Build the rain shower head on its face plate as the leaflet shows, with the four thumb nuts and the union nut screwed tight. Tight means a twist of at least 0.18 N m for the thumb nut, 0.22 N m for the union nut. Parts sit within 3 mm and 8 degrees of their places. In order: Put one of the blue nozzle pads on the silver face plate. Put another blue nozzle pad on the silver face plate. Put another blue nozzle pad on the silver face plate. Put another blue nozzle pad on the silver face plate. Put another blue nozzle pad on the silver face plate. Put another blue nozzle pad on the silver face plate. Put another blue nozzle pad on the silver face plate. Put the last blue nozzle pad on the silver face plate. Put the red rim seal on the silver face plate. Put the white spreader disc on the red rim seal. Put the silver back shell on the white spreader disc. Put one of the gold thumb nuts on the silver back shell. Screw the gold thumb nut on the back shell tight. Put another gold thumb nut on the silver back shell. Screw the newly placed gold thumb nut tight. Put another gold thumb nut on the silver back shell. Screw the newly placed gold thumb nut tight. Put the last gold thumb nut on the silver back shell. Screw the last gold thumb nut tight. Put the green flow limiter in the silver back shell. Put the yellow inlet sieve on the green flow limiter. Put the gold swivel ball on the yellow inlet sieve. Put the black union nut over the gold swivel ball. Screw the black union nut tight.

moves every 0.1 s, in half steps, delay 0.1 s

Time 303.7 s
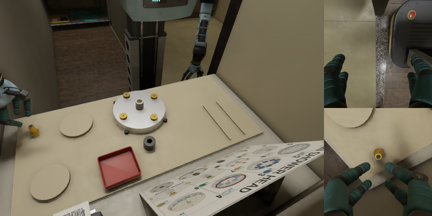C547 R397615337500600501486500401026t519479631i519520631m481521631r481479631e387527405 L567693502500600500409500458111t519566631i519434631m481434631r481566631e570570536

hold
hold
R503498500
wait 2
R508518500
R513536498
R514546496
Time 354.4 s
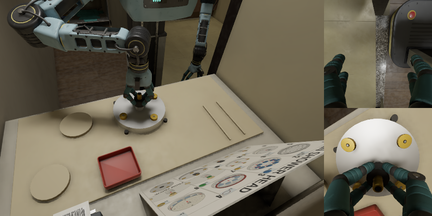C547 R489617367500600500600500496012t521487629i519515630m481518630r481483630e413561378 L568694502500600500409500458111t519566631i519434631m481434631r481566631e570570536

R497498500500518500500
R497498500500514500500
R497498500500512500500
R497498500500512500500
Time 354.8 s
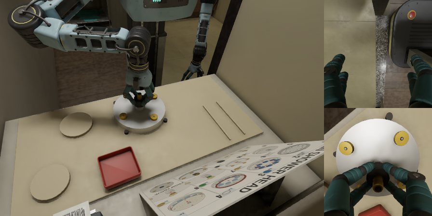C547 R489617367500600500599500487012t521487629i519515630m481518630r481483630e413561378 L568694502500600500409500458111t519566631i519434631m481434631r481566631e570570536

R497498500500512500500
R497498500500516500500e500494497
R497498500500522500500
R497498500500526500500
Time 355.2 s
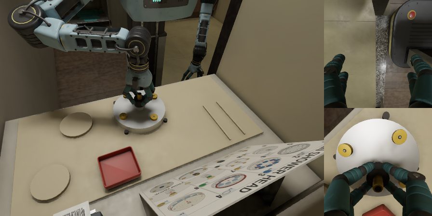C547 R489617367500600500598500480012t521487629i519515630m481518630r481483630e413561378 L568694502500600500409500458111t519566631i519434631m481434631r481566631e570571537

R497498500500528500500
R497498500500524500500
R497498500500518500500
R497498500500514500500
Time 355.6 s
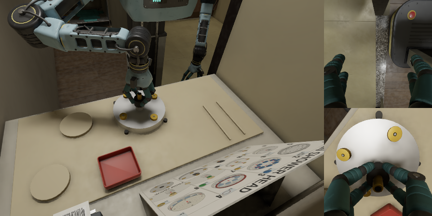C547 R489617367500600500594500467012t521487629i519515630m481518630r481483630e413561378 L568694502500600500409500458111t519566631i519434631m481434631r481566631e570571537

R497498500500512500500
R497498500500512500500
R497498500500512500500
R497498500500512500500
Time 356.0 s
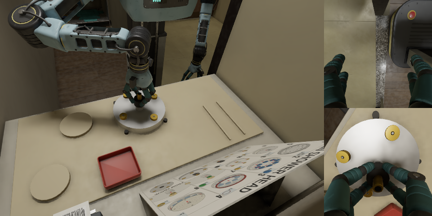C547 R489617367500600500592500462012t521487629i519515630m481518630r481483630e413561378 L568694502500600500409500458111t519566631i519434631m481434631r481566631e570571537

R497498500500510500500
R497498500500510500500
R497498500500512500500
R497498500500512500500
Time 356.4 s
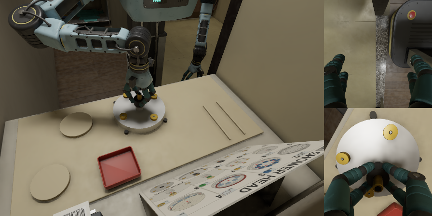C547 R489617367500600500590500457012t521487629i519515630m481518630r481483630e413562378 L568694502500600500409500458111t519566631i519434631m481434631r481566631e570571537

R497498500500512500500
R497498500500516500500
R497498500500522500500
R497498500500522500500
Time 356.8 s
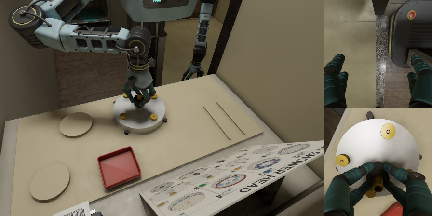C547 R489617367500600500587500451012t520487629i519515630m481518630r481483630e413562378 L568694502500600500409500458111t519566631i519434631m481434631r481566631e570571537

R497498500500518500500
R497498500500514500500
R496498502500514500500
R496498502500514500500
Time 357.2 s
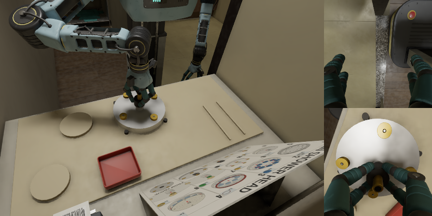C547 R489617367500600500583500444012t520487629i519515630m481518630r481483630e413562378 L568694502500600500409500458111t519566631i519434631m481434631r481566631e570571537

R497498500500514500500
R497498500500514500500
R497498500500514500500
R499500501500498500500
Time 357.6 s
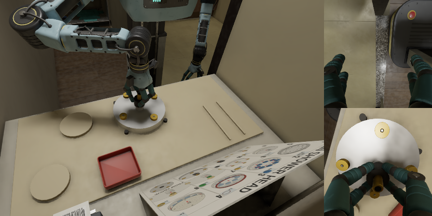C547 R489617367500600500580500440012t520487629i519515630m481518630r481483630e413562378 L568694502500600500409500458111t519566631i519434631m481434631r481566631e570571537

hold
hold
hold
hold
R497498500500482500500
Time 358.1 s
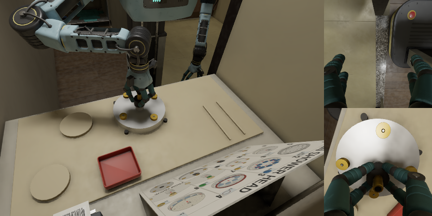C547 R489617367500600500582500442012t520487629i519515630m481518630r481483630e413562378 L568694502500600500409500458111t519566631i519434631m481434631r481566631e570571537

R496498502500460500500
R496498502500434500500
R496498502500418500500
R496498502500410500500
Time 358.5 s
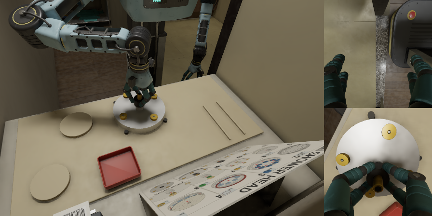C547 R489617367500600500591500459011t521488628i519516630m481517630r481482630e413562378 L568694502500600500409500458111t519566631i519434631m481434631r481566631e570571537

R496498502500410500500
R494498500500422500500
R496498499500438500500
R496498499501460501500
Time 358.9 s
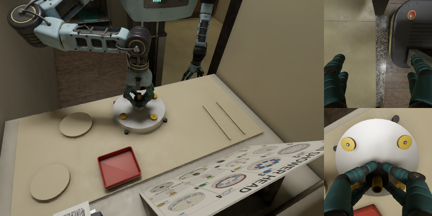C547 R489617367500600500600500507007t522492628i519515630m481516630r481480631e413561378 L568694502500600500409500458111t519566631i519434631m481434631r481566631e570571537

hold
hold
hold
hold
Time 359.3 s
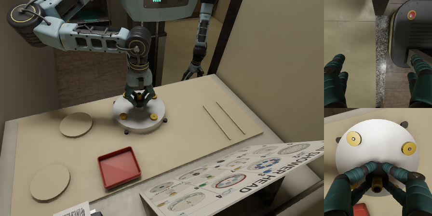C547 R489617367500600500597500523008t522490628i519515630m481516630r481481631e413560377 L568694502500600500409500458111t519566631i519434631m481434631r481566631e570571537

R496498499500522500500
R496498499500546500500
R496498499500562500500
R496498499500564500500
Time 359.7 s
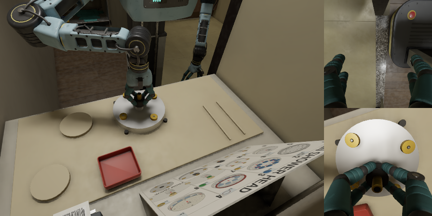C547 R489617367500600500599500512008t521489628i519514630m481517630r481481631e413561378 L568694502500600500409500458111t519566631i519434631m481434631r481566631e570571537

R496498499500560500500
R496498499500554500500
R497498500500544500500
R497498500500536500500
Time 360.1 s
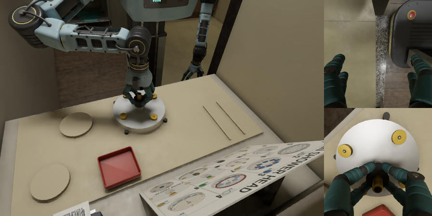C547 R489617367500600500598500478008t521489628i519514630m481518630r481482631e413562378 L568694502500600500409500458111t519566631i519434631m481434631r481566631e570571537

R496498499500526500500
R496498499500520500500
R496498499500516500500
R496498499500514500500
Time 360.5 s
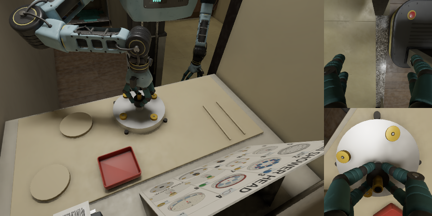C547 R489617367500600500593500463009t520488628i519513630m481518630r481482631e413562378 L568694502500600500409500458111t519566631i519434631m481434631r481566631e570571537

R496498499501514499500
R496498499501512499500
R496498499500512500500
R497498500500512500500
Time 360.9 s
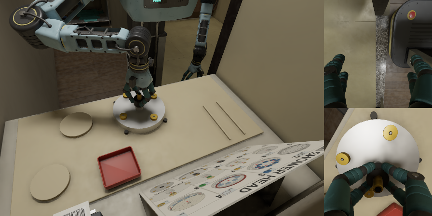C547 R489617367500600500591500458009t520488628i519513630m481518630r481482631e413562378 L568694502500600500409500458111t519566631i519434631m481434631r481566631e570571537

R497498500500514500500
R497498500500514500500
R497498500500514500500
R497498500500514500500
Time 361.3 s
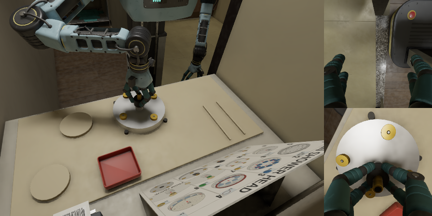C547 R489617367500600500589500454009t520488628i519513630m481518630r481482631e413563378 L568694502500600500409500458111t519566631i519434631m481434631r481566631e570571537

R496498499500514500500
R496498499500514500500
R497498500500514500500e497492497
R497498500500514500500
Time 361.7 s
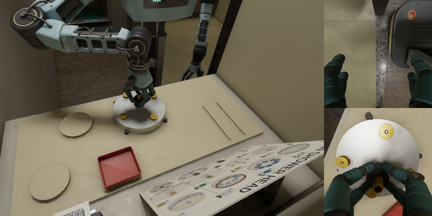C547 R489617367500600500586500449009t520488628i519513630m481518630r481482631e413563378 L568694502500600500409500458111t519566631i519434631m481434631r481566631e570571537

R497498500500514500500
R497498500500514500500
R497498500500514500500
R497498500501514499500
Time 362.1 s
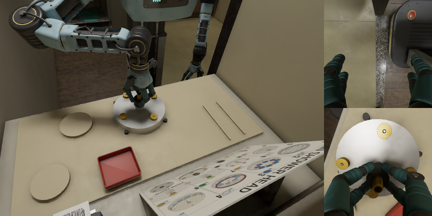C547 R489617367500600500583500445010t520487629i519513630m481518630r481482631e413562378 L568694502500600500409500458111t519566631i519434631m481434631r481566631e570571537

R497498500501514499500
R497498500500516500500
R499500501500498500500
hold
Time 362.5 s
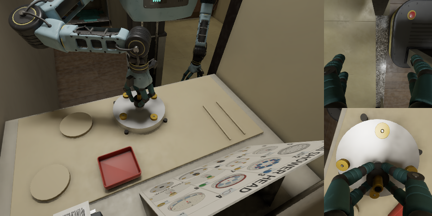C547 R489617367500600500581500441010t520487629i519513630m481518630r481482630e413562378 L568694502500600500409500458111t519566631i519434631m481434631r481566631e570571537

hold
hold
hold
R497498500500482500500
